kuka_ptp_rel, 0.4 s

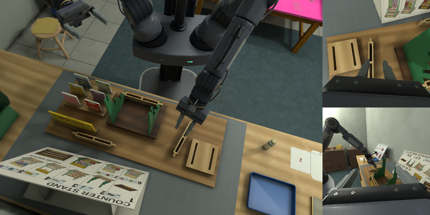R joints -35 -37 -75 117 36 73 64, 301 -339 310, 62 78 -7, 79 -61 10, 110. L joints -21 44 -4 96 -23 18 1, 573 14 84, 43 -28 -86, -54 -84 0, 36. Torso joints 475. Base. Camera 914 -93 874, -48 2 -88, -4 100 5

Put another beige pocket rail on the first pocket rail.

L: PTP_REL {A1 -1.98, A2 1.74, A3 -3.93, A4 -1.10, A5 0.68, A6 -1.58, A7 4.25}
